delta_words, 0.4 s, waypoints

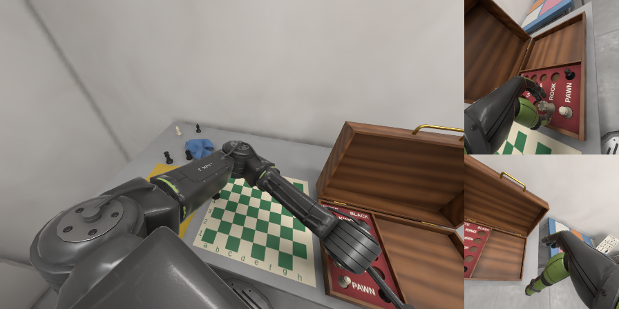R 549 188 -9, 0 100 0, 60 0 80, 96, tips 15 -12 123, 21 106 124, 4 106 125, -13 107 122, -28 104 102. L 302 488 111, 0 100 1, -94 0 -35, 35, tips 15 -22 125, 24 -72 125, 7 -71 125, -10 -40 65, -21 -39 59. Base. Head 37 43. Camera 537, 0 68 73, 100 0 0

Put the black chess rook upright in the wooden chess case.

R right 0 L left 1 up 19 tipaway 0 open 1t500500500i500500500m500500500r500500500l501500499 B500500500
